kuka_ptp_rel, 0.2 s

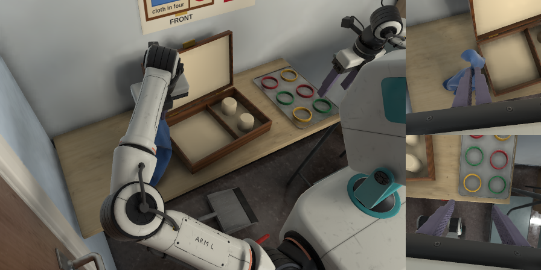R joints 127 56 -88 108 -69 107 60, 408 -265 1013, 21 -1 -98, -7 -100 -1, 82. L joints 138 43 -116 85 -68 85 33, 546 267 1023, 34 -2 -94, -8 -100 0, 7. Torso joints 199. Base. Camera -22 452 1652, 55 -32 -77, -48 -88 2

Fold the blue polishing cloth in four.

R: PTP_REL {A1 -0.02, A2 0.04, A3 -0.01, A4 -0.01, A5 -0.02, A6 -0.01, A7 -0.05}
L: PTP_REL {A1 -0.02, A2 -0.06, A3 0.00, A4 -0.04, A5 0.00, A6 0.00, A7 0.01}
L: GRIP(5.3)
SET_base({forward 0.0, left 0.0, turn_left 0.07})
